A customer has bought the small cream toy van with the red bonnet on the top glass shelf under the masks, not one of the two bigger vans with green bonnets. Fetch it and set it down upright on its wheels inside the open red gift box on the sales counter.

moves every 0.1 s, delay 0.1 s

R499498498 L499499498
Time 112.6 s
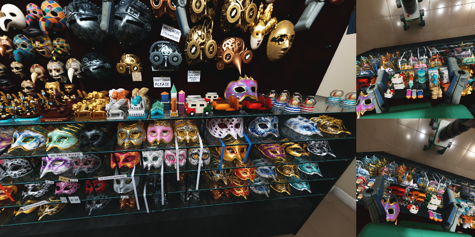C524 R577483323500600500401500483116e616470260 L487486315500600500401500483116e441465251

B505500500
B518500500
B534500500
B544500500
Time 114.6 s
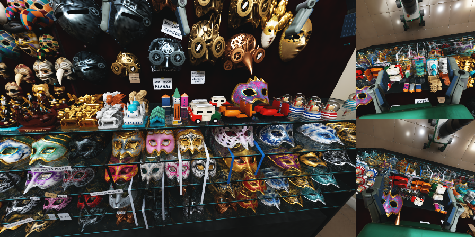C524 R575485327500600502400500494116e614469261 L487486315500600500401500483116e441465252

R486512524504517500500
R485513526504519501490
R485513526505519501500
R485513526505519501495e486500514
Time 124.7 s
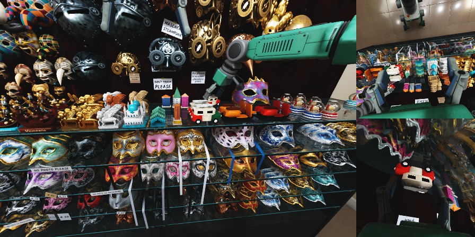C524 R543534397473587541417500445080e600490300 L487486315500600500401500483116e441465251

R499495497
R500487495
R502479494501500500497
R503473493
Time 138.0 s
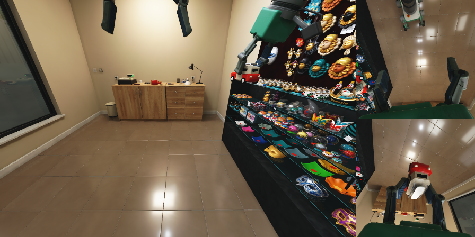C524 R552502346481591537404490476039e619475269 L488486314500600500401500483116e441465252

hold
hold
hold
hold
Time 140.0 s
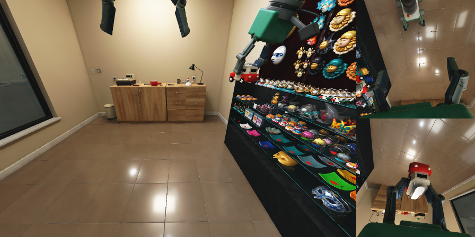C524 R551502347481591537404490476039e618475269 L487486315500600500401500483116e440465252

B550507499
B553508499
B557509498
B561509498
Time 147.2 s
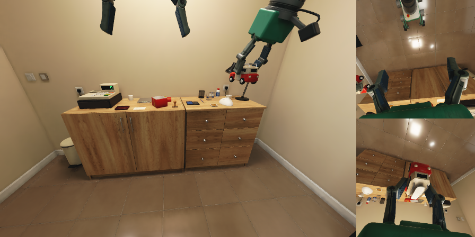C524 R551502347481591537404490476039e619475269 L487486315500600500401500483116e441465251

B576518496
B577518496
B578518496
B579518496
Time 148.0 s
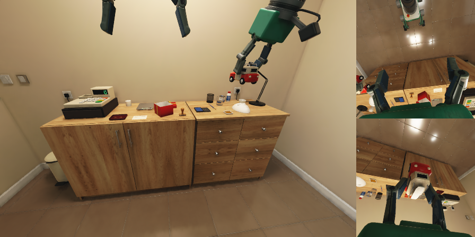C524 R551502347481591537404490476039e619475269 L487486315500600500401500483116e441465251

B578517496
B577518496
B576518496
B575517497
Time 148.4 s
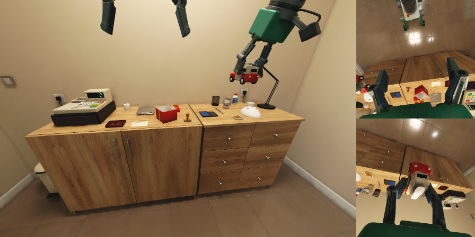C524 R551502347481591537404490476039e618475268 L487486315500600500401500483116e441465251

B574517497
B573517496
B571516496
B568515497
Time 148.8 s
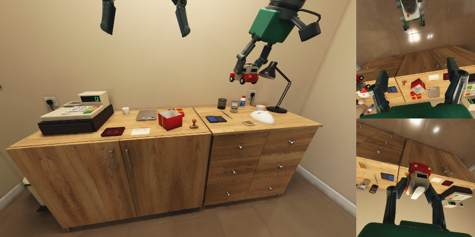C524 R551502347482591537404490476039e619475268 L487486315500600500401500483116e441465251

B566515497
B565515496
B562514497
B559514497
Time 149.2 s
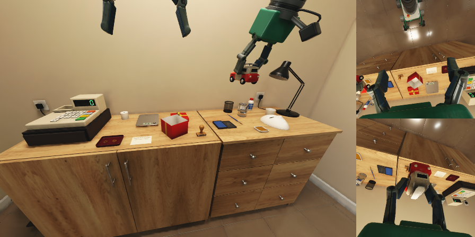C524 R551502347481591537404490476039e619475268 L487486315500600500401500483116e441465251

B556513497
B553512497
B550511498
B547511498
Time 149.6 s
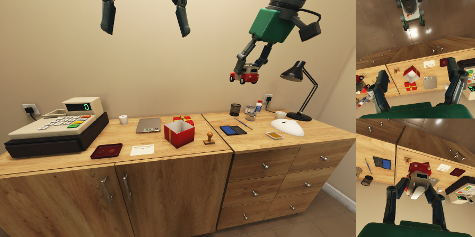C524 R551502347482591537403490476039e619475268 L487486315500600500401500483116e441465251

B544510498
B541509498
B537508498
B534508498
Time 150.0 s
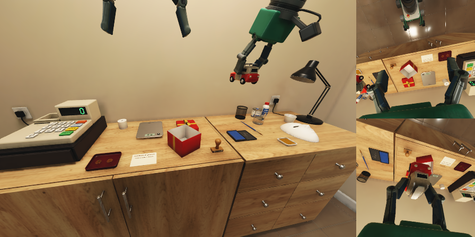C524 R552502347482591537404490476039e619475268 L487486315500600500401500483116e441465251

B530507498
B526506499
B522505499
B518504499
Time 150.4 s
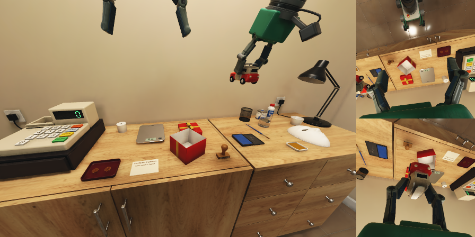C524 R552502347482591537404490476039e619475268 L487486315500600500401500483116e441465251

B514504499
B509503500
B506501500
hold
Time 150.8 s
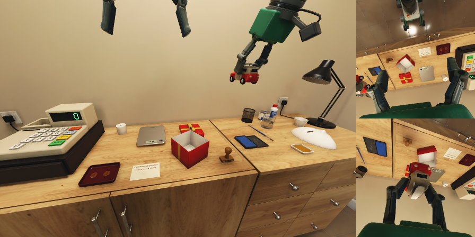C524 R552502347482591537404490476039e619475268 L487486315500600500401500483116e441465251

hold
hold
hold
hold
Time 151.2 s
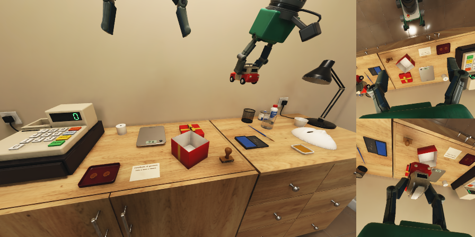C524 R552502347481591537404490476039e619475269 L487486315500600500401500483116e441465251

hold
R493506502500498500500e501506510
R488514506500496500500e501511519
R482523511500494500500e498512522
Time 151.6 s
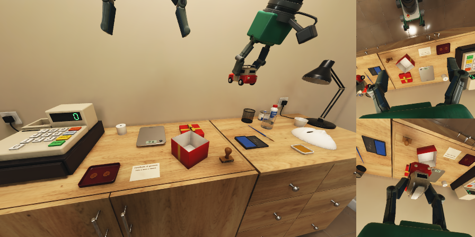C524 R549505348481591536404490473039e619477272 L487486315500600500401500483116e441465252

R478528513500493500500e495510522
R474533514500492500500
R472535515500491501500
R471538517501490501500
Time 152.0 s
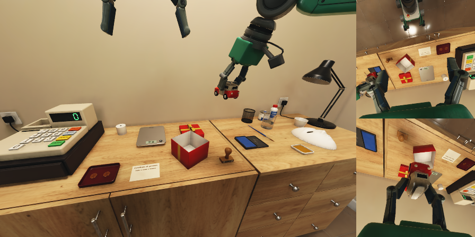C524 R540519354477591533408490463039e615481281 L487486315500600500401500483116e441465251

R471539518501490500500
R471539518500490500500
R471538517500490501500
R471538517500490501500
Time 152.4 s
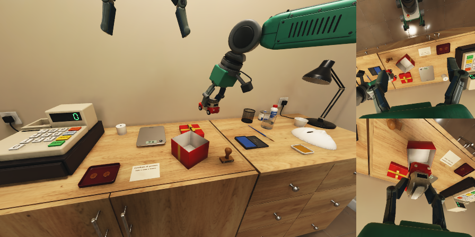C524 R528536362472591529414489450039e608485291 L487486315500600500401500483116e441465251

R473539516501491500500
R476540514501492500500
R480541511501493501500
R485537508500494501500e490522520
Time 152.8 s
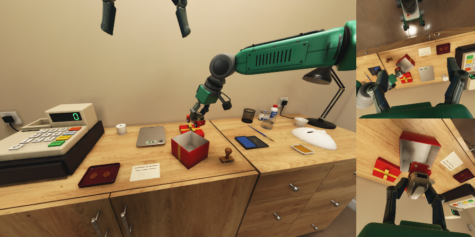C524 R518553369468591526421489440039e600491301 L487486315500600500401500483116e441465251

R490532506500495500500e493520517
R493525504e494515512
R495518502501498500500
R497509499
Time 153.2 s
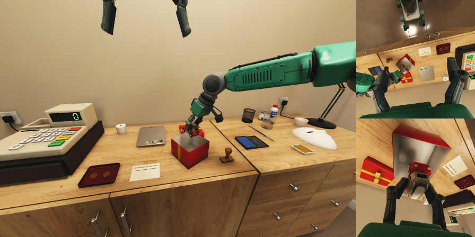C524 R515565371467591524424489436039e598497306 L487486315500600500401500483116e441465251

hold
hold
R499498499
R499499499
R499503495
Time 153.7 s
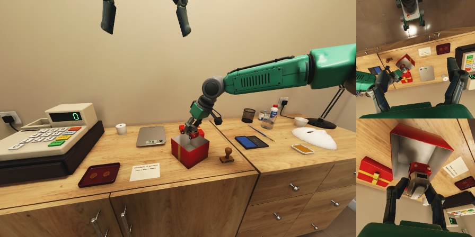C524 R515565371466591524424489436039e598497306 L487486315500600500401500483116e441465251

R499508492
R499515493
R499521497
R499526499
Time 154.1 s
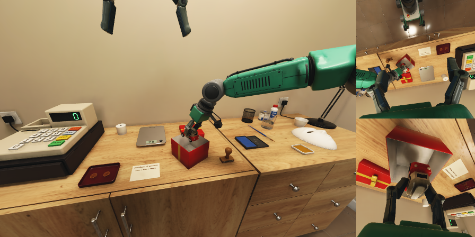C524 R515570369467591525424489436039e598498307 L487486315500600500401500483116e441465251

R499528499e498514509
R499528498 L499499498
R499527498
R497523499
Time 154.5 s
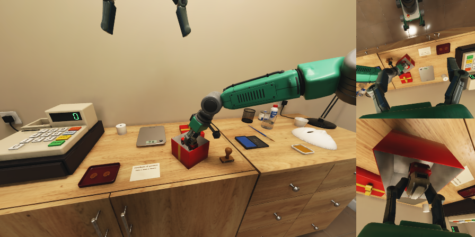C524 R515582369466591524424489436039e596503310 L487486315500600500401500483116e441465251

R496521499
R496516499
R498513498
R499509498
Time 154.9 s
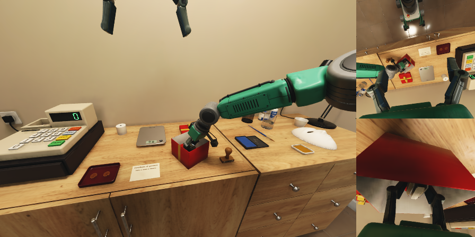C524 R514591369467591524424489436039e594505312 L488486315500600500401500483116e441465251

R499506498501500500517
R499502499
hold
hold
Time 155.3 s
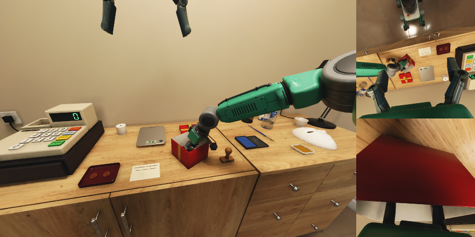C524 R514594370467591525424490436040e593506312 L488486315500600500401500483116e441465251

hold
hold
hold
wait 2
R500490498e504503500
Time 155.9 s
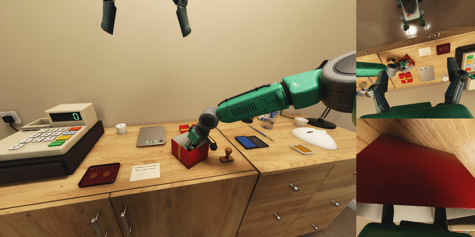C524 R514594370466591525424490436056e593506312 L488486315500600500401500483116e441465251

R500481498
R500472497
R500465497
R501459494
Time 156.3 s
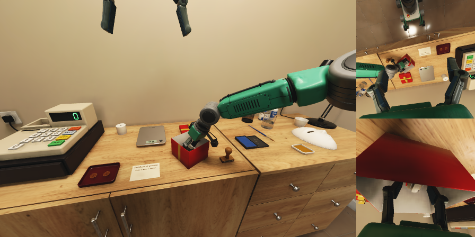C524 R514586369466591525424490436056e596502309 L488486315500600500401500483116e441465251

R503454492e511486489
R507452488e514486487
R510454486e515486485
R510458485e513487485
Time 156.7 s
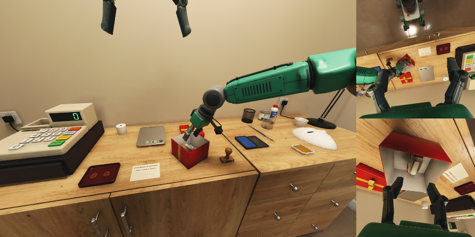C524 R516568366466591525424490436056e602495303 L488486315500600500401500483116e441465251

R508464486e511489487
R506470489e508492491
R504477491e506495494
R502487494
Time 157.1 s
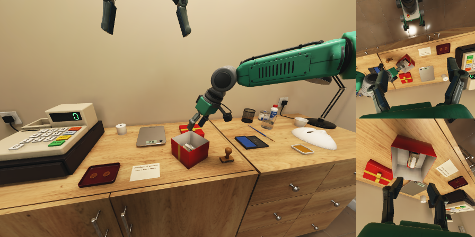C524 R520555361466591525424490436056e606491298 L487486315500600500401500483116e441465251

hold
hold
hold
R499498499
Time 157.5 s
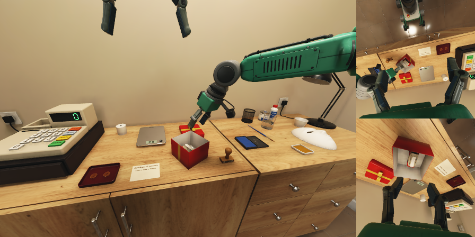C524 R520553360466591525424490436056e606491298 L487486315500600500401500483116e441465251

hold
hold
R499498499
hold
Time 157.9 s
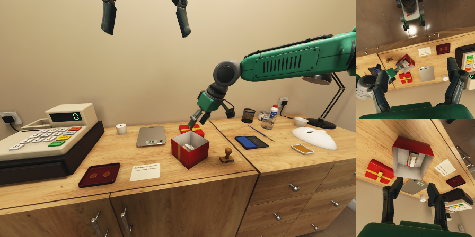C524 R520553360466591525424490436056e606491298 L487486315500600500401500483116e441465251

hold
hold
hold
hold
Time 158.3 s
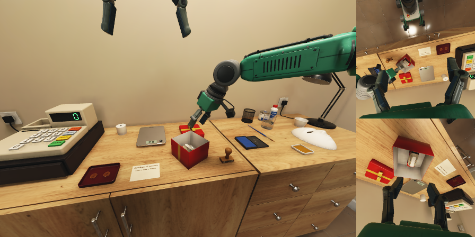C524 R520553360466591525424490436056e606491298 L487486315500600500401500483116e441465251

done
